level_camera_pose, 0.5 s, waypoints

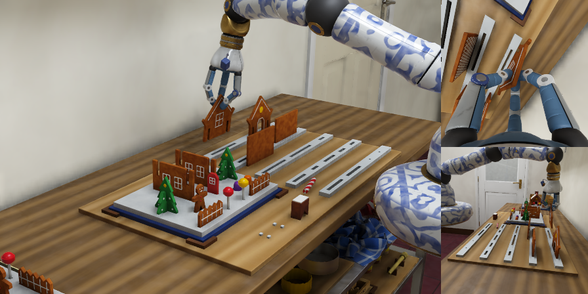R 2 460 1598, -19 98 -10, -80 -9 59, 3, tips 0 -12 145, 7 5 144, -6 5 143. Camera 1397, 0 34 94, 100 -1 0
R501615650481598490420491559003t500500500i500500500m500500500

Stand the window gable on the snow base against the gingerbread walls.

R489604624486598488419496558004t500516491i482488487m516489488
